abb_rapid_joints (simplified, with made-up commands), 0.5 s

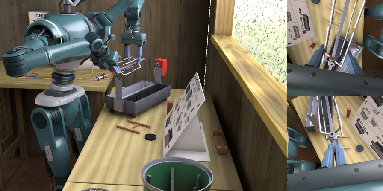R joints 74 73 -66 133 -68 59 -34, 343 -129 303, 9 70 -71, 100 -4 9, 7. L joints 136 23 -118 117 -55 67 165, 349 60 319, 4 -2 -100, -100 4 -4, 51. Torso joints 495. Base. Camera 1052 -1533 705, -36 88 -31, 92 38 2
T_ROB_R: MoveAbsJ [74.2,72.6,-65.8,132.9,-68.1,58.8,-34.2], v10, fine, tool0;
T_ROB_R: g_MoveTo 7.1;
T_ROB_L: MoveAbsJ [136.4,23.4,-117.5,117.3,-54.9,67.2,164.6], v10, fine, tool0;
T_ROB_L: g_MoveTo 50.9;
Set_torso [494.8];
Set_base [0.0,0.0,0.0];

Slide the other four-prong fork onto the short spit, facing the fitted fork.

T_ROB_R: MoveAbsJ [78.0,56.3,-72.3,139.2,-88.9,55.1,-5.0], v200, fine, tool0;
T_ROB_R: g_MoveTo 0.4;
T_ROB_L: MoveAbsJ [140.3,40.3,-124.5,128.2,-59.4,69.6,156.4], v200, fine, tool0;
T_ROB_L: g_MoveTo 41.0;
Set_base [-0.1,0.0,0.0];
